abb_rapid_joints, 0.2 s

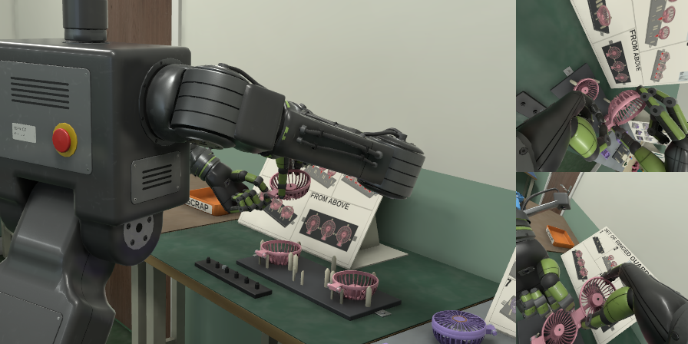R joints 67 34 -75 105 29 -59 56, 572 -40 194, 29 13 -95, 88 35 32, 82, tips 23 -2 126, 21 96 127, 4 94 127, -10 43 56, -22 42 51. L joints 78 36 -104 89 134 -21 84, 521 -22 167, -7 -100 1, -46 4 89, 0, tips 18 -34 107, 19 -54 108, 7 -45 63, -10 -43 56, -22 -41 51. Torso joints 464. Base. Camera -744 -795 555, 82 52 -22, 54 -84 3
T_ROB_R: MoveAbsJ [67.3,33.6,-75.1,104.6,28.8,-58.9,56.2], vmax, fine, tool0;
T_ROB_R: g_MoveTo 82.4;
T_ROB_R: Set_thumb [22.9,-2.4,125.8];
T_ROB_R: Set_index [21.3,96.4,127.0];
T_ROB_R: Set_middle [4.1,93.6,126.8];
T_ROB_R: Set_ring [-9.9,43.5,55.6];
T_ROB_R: Set_little [-22.0,42.2,51.0];
T_ROB_L: MoveAbsJ [78.1,36.1,-104.0,88.6,134.3,-20.6,84.1], vmax, fine, tool0;
T_ROB_L: g_MoveTo 0.3;
T_ROB_L: Set_thumb [18.3,-34.0,107.0];
T_ROB_L: Set_index [18.9,-53.8,108.2];
T_ROB_L: Set_middle [6.6,-44.9,63.0];
T_ROB_L: Set_ring [-10.3,-43.0,55.9];
T_ROB_L: Set_little [-21.7,-41.5,51.4];
Set_torso [463.8];
Set_base [0.0,0.0,0.0];

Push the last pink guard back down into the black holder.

T_ROB_R: MoveAbsJ [67.3,33.6,-75.0,104.5,28.9,-59.0,56.2], vmax, fine, tool0;
T_ROB_R: g_MoveTo 67.7;
T_ROB_R: Set_thumb [16.6,29.8,126.8];
T_ROB_R: Set_index [21.8,85.4,129.0];
T_ROB_R: Set_middle [5.2,74.2,124.8];
T_ROB_R: Set_ring [-10.0,43.7,55.4];
T_ROB_R: Set_little [-21.6,42.3,51.1];
T_ROB_L: MoveAbsJ [78.0,36.1,-104.1,88.6,134.3,-20.6,84.1], vmax, fine, tool0;
T_ROB_L: g_MoveTo 0.0;
T_ROB_L: Set_thumb [18.3,-44.1,101.5];
T_ROB_L: Set_index [20.4,-45.4,103.1];
T_ROB_L: Set_middle [6.6,-45.0,63.0];
T_ROB_L: Set_ring [-10.6,-43.4,55.6];
T_ROB_L: Set_little [-21.2,-41.5,51.4];
